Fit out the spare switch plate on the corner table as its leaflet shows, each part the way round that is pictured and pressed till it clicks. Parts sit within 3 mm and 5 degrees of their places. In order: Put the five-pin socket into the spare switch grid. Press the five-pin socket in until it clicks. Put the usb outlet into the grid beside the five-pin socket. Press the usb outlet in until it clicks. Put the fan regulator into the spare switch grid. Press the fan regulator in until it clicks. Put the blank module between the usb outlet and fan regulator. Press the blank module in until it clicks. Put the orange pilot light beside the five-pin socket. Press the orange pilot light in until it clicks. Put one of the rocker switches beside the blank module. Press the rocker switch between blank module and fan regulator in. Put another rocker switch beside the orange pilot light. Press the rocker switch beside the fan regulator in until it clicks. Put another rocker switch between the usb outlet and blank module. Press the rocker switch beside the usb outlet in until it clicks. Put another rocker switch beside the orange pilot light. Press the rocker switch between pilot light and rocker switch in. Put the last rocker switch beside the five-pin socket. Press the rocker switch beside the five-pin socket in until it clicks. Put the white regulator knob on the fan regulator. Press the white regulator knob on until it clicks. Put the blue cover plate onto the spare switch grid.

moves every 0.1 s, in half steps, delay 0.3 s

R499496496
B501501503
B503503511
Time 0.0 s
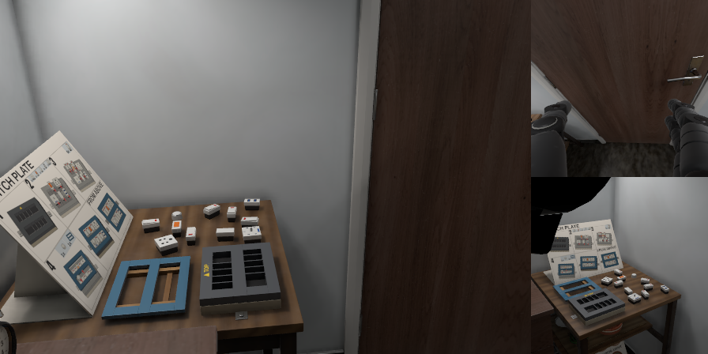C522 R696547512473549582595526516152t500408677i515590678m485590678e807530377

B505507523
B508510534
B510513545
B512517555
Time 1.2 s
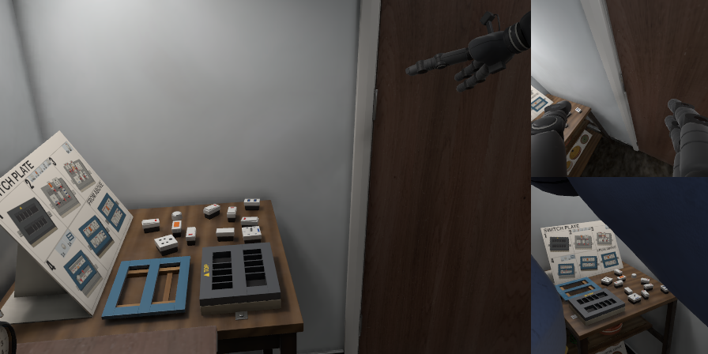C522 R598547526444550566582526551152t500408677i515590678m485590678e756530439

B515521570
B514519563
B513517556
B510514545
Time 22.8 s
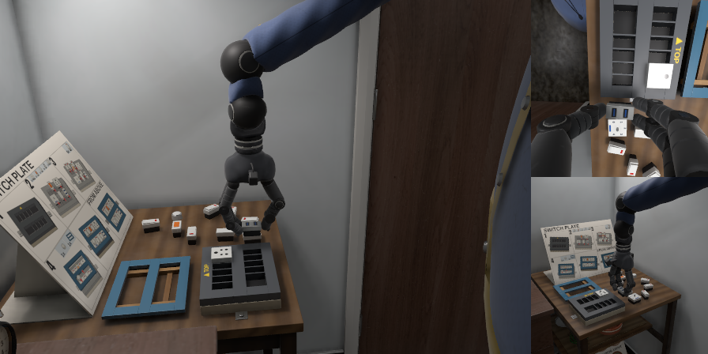C522 R490620475499600500400499491040t500468677i515530678m485531678e578485515

Rt500502500i500499500
Rt500503499
R499498498t500505499i500497500m500496500
Rt500505499
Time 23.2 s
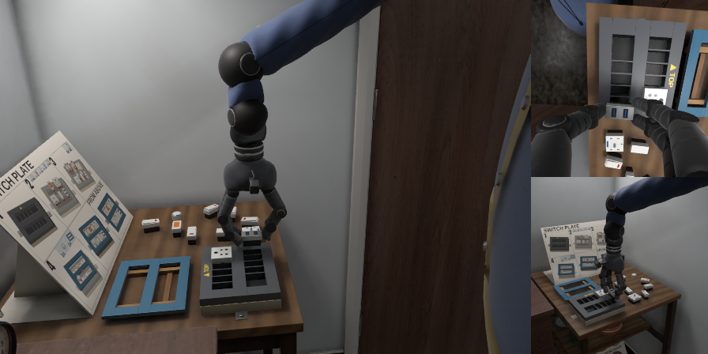C522 R490620466499600500401499490040t500468677i515530678m485531678e575486515

Rt500504499
R500500496499498498500t500503499i500498499m500497499
R502504495497494497500t500502499i500499499
R500510496
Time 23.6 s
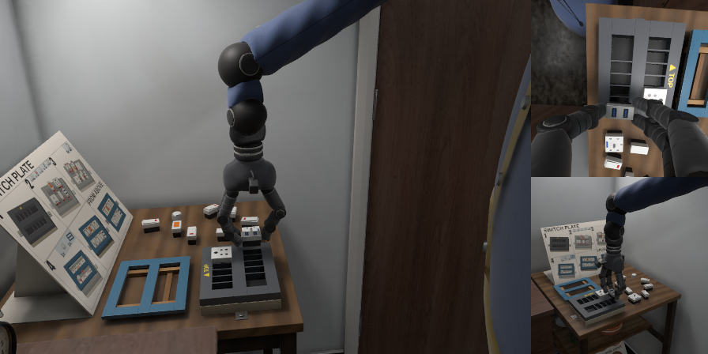C522 R490620466499600499401499490040t500468677i515530678m485531679e574486515

R500514496i500499500m500498500
R500516496t500505499i500497500m500496499
R501514497t500508498i500495499m500494498
R499510498
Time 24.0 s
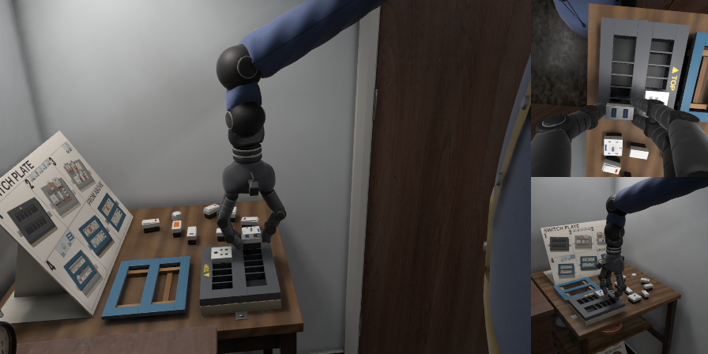C522 R490622466500600498401500487040t500468676i515530678m485531678e573486514

R501508497t500506499i500496499m500495499
R501506497t500505499i500497499
hold
R501500497m500496499
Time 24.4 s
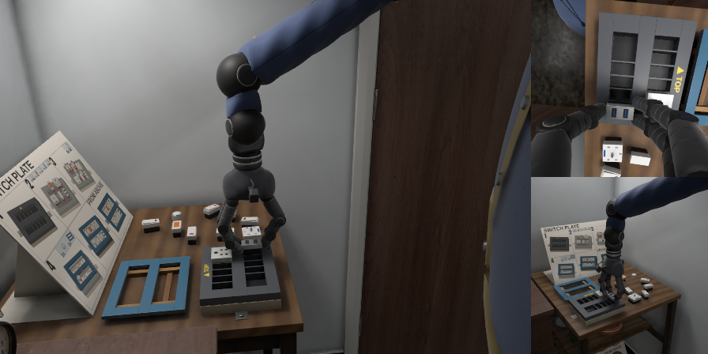C522 R490625466500600498401500487039t500469676i515530678m485531678e572488514

Rt500504499
Ri500498500
Rt500502500i500499500m500498500
Rt500501500i500500501m500500501
Rt500499500i500501500m500502500
Rt500497500i500503500m500503500
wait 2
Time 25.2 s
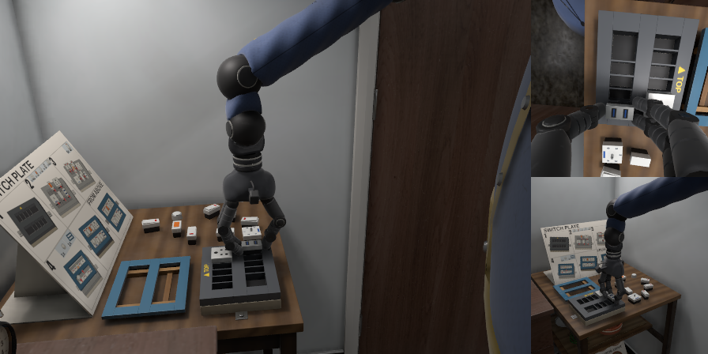C522 R490626466500600498401500487041t500468677i515530678m485532678e572489514

hold
R501496497m500502500
R501492497
R501486497
R499478498i500501500
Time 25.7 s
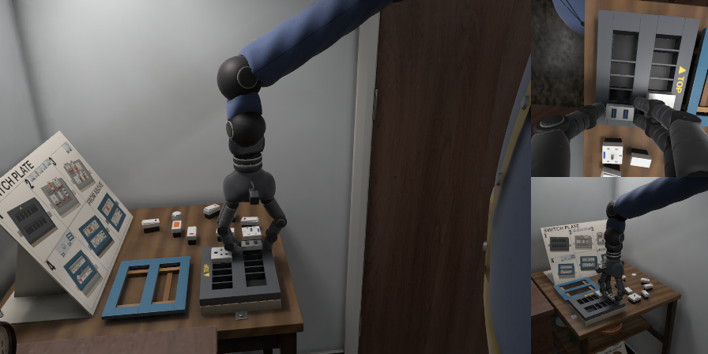C522 R490626466500600498401500487046t500465677i515533678m485533678e572489514

R499468496t500499500
R490466495500500506500e514486503
R474474495501502514500e521490505
R466484494501502519500e523498504
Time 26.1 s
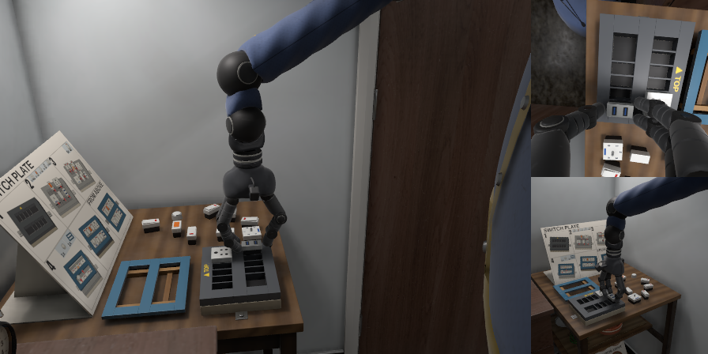C522 R490624466500600498401500487047t500465677i515533678m485535678e573488514

R466492494499502520500
R473498496500502517500
R488506496
R496512495
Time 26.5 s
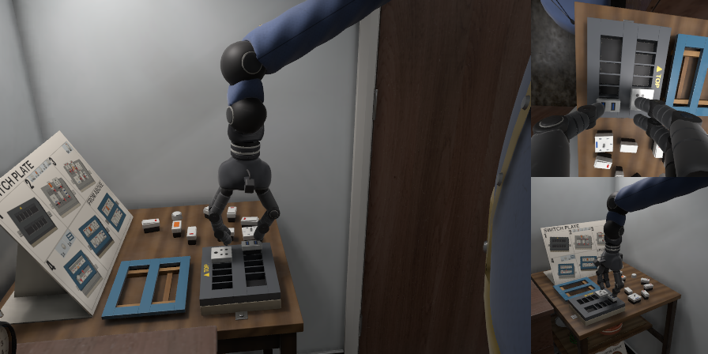C522 R484619465490600498401490488048t500464677i515534678m485535678e576486515

R500516496
R501522497
R501520497
R501522497
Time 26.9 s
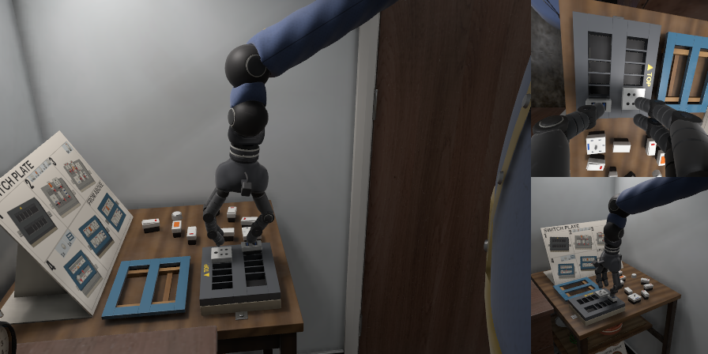C522 R482620465485599499402485489048t500464676i515534678m485535678e578487515

R501522497
R499520496
R499520496t500497502
hold
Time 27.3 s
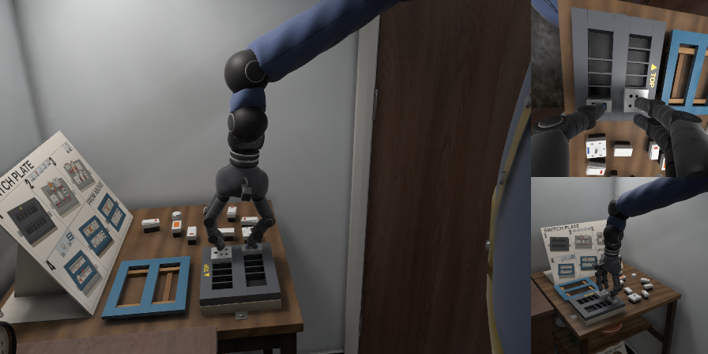C522 R482622465486599499402486489047t500465676i515534678m485535678e577489515

Rt500497503
hold
R500506496t500494503i500503500m500502500
R500484496t500493503
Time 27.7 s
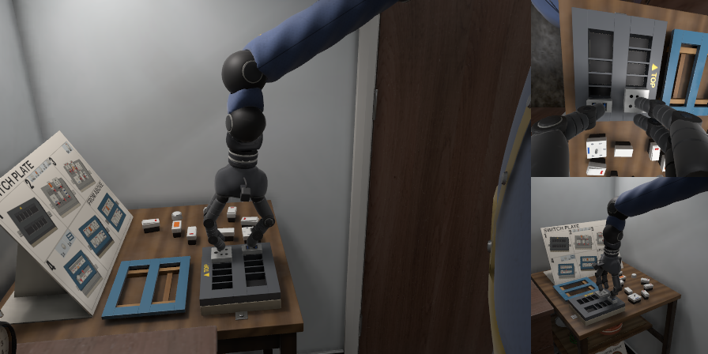C522 R482623465488599499401488489047t500465675i515534678m485535678e575489515

R505466513500498504500t500493502e534484506
R513454544501498497500t500497500e538470509
R518466573502498493500t500502499e530472505
R520496589502496489500
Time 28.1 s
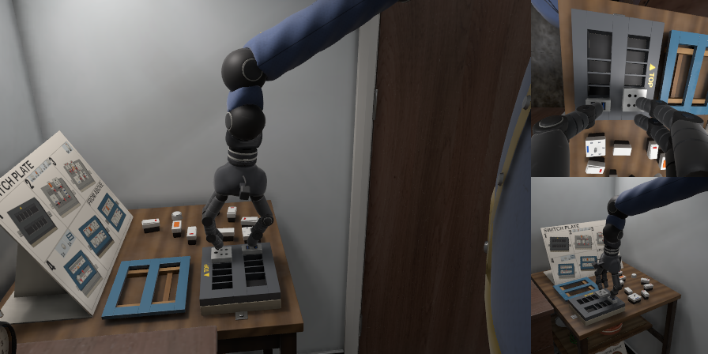C522 R481622465487599499401487489052t500462678i515536678m485536678e576489515

R518518590501496487500t500502499
R518530585503496486500
R513526568504498488500
R512518547503498492500
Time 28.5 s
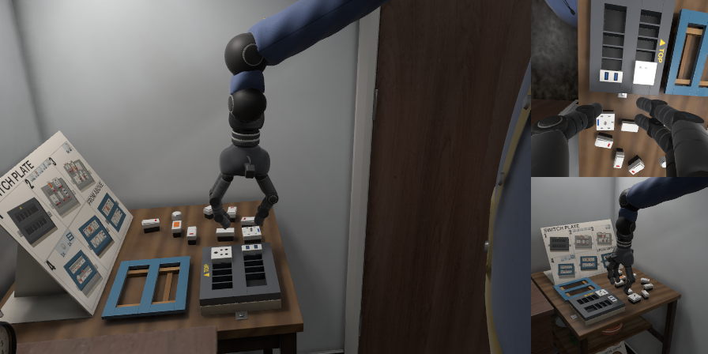C522 R485617481492600499401492486054t500461677i515537678m485537678e582484516

R508508527502498495500
hold
hold
hold
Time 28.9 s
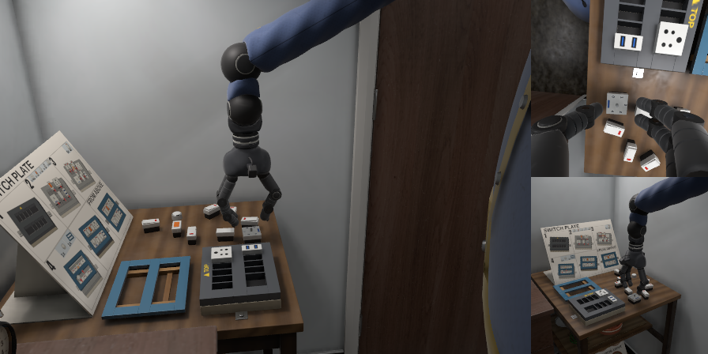C522 R488623495500600500401500484053t500461677i515537678m485537678e581485516

R504516499501502502500e493506498
R507536497501504502500
R507544497
R506540498
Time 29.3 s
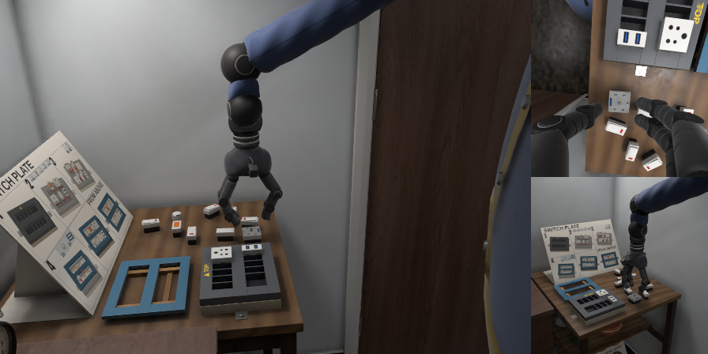C522 R488623495500600500401500484053t500461677i515537678m485537678e581485515

R502528499
R501518497
hold
hold
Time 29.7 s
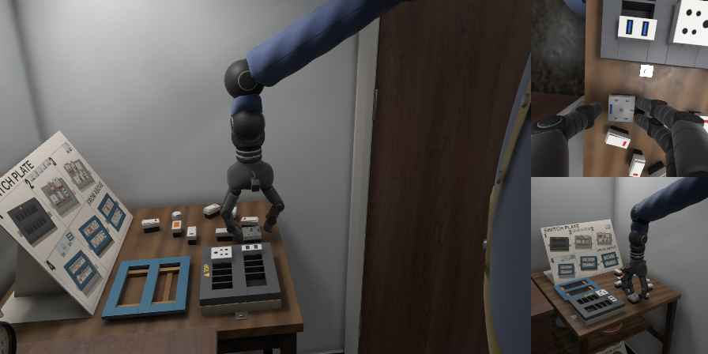C522 R489632495500600500401500486053t500461677i515537678m485537678e579489515

hold
Rt500505500i500495500m500495500
R501498497
Rt500505500i500495500m500495500
Rt500506500i500495500m500495500
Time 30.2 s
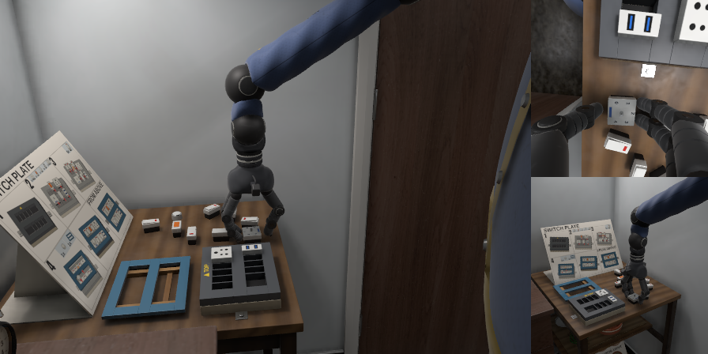C522 R489634495500600500401500486053t500461677i515537678m485537678e579490515

Rt500506500i500495500m500495500
Rt500501500i500499500m500499500
Rt500505498i500496499m500496499
R501492497t500510497i500493498m500493498
